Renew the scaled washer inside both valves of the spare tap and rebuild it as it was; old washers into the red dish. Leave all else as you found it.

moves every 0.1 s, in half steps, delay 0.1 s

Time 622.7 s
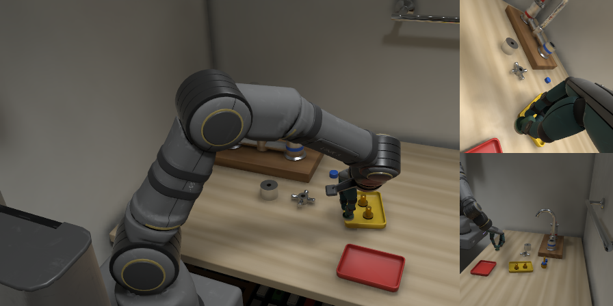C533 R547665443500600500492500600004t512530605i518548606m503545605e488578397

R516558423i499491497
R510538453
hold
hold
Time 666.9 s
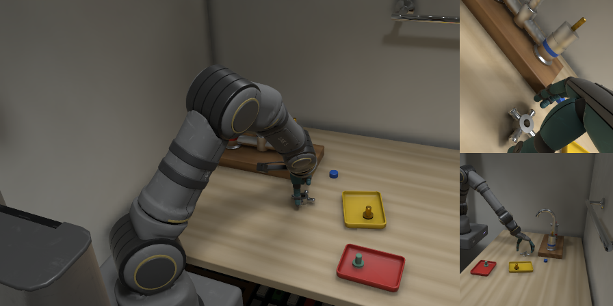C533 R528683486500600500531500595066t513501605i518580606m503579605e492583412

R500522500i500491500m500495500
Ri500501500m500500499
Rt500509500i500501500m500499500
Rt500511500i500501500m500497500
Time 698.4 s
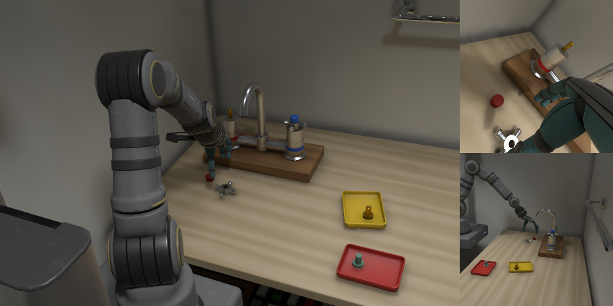C533 R479670507500600500536500593074t513496605i518582605m503583605e456576421

R493410610501534498500
R509416613501536498500
R523426616501538498500
R540446616502540501500
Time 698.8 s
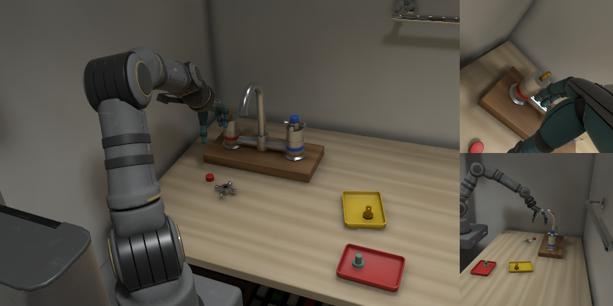C533 R477656523500600499553500585073t512496605i518582605m503582605e450580428

R552468612502538501500
R551492590502532501500
R543506566503524499500
R527510539
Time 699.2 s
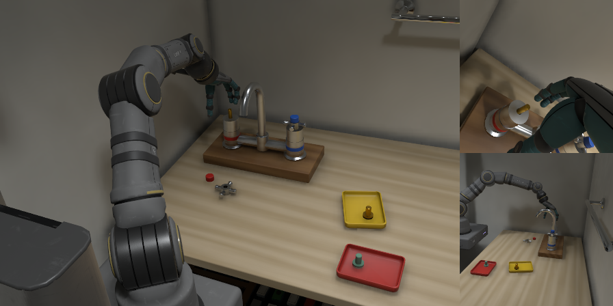C533 R484650540500600499569501572073t512496605i518582605m503582605e452593443

hold
R506502506502502501500
R504498501
hold
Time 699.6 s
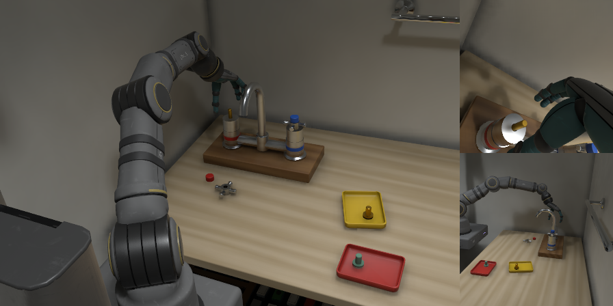C533 R487651545500600500573500568073t512496605i518582605m503582605e453600448

hold
R502518501t500501500i500497500m500497500
R502538501t500507500i500491500m500491500
R502558501t500510500i500488500m500488500
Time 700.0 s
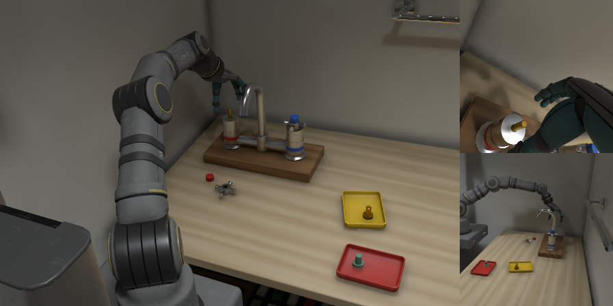C533 R487652545500600500573500568073t513496605i518581605m503582605e454600448

R502568501t500510499i500488500m500488500
R503562499t500509499i500488500m500488500
R503548499t500509500i500490500m500489500
R501528498t500511500i500495500m500495500
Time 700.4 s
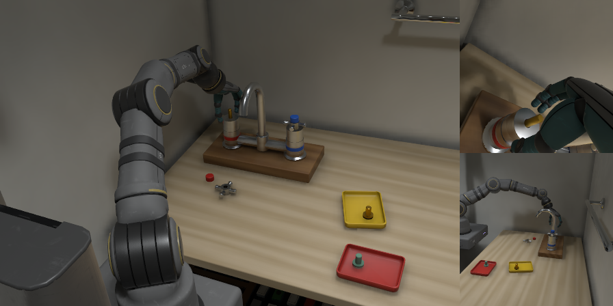C533 R487661545500600500573500568048t513507604i518568605m504568605e453602450

Rt500504500i500499500m500496500
Rt500499500i500498500m500499500
Rt500502499i500495499m500497499
Rt501507499i500492499m500496499
